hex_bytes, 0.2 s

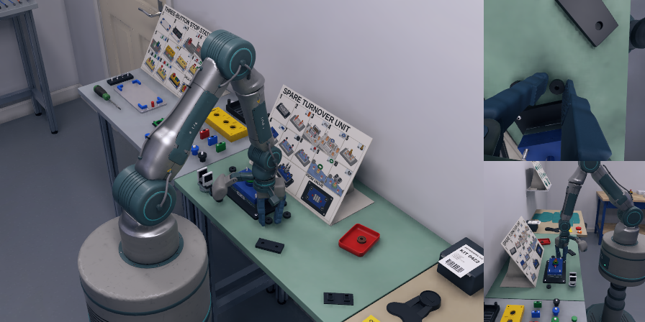R 39 1345 1561, -1 100 -1, -100 -1 -9, 29. Base. Camera 2218, -1 58 81, 100 2 0

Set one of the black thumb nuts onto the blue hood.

800804804800800800FF6800800800
